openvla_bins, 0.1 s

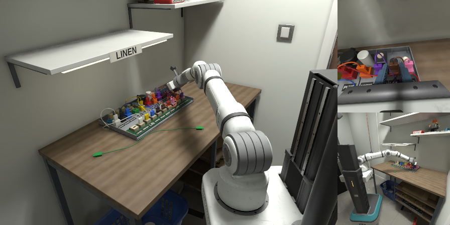R -29 -138 1513, -63 30 72, 60 -39 70, 31. Base. Camera 651, -4 -88 -47

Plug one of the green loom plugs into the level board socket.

133 123 121 126 130 128 71 128 128 128
